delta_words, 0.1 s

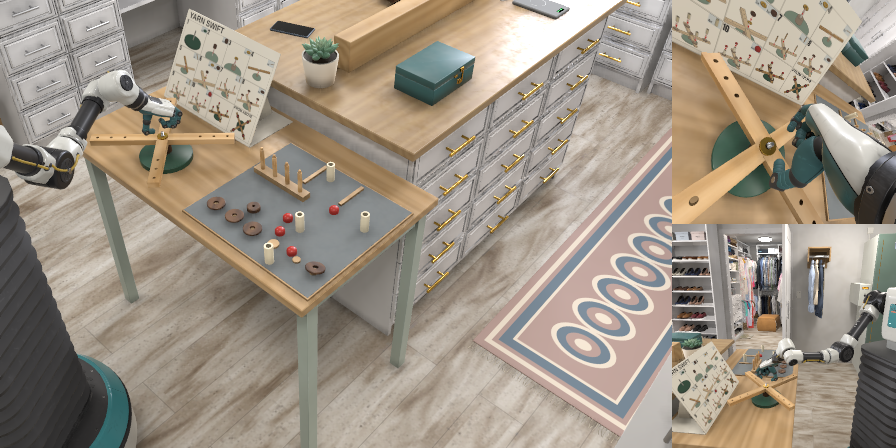R -479 1183 1640, 0 100 0, 84 -1 54, 30, tips 16 15 108, 16 78 108, 6 43 74, -10 40 65, -21 39 59. Base. Camera 2088, 1 69 73, 100 -2 0

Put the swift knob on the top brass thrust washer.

R right 34 up 10 near 28 cw 5 close 1t500500500i499500500m500500500r500500500l500500500 B500500500
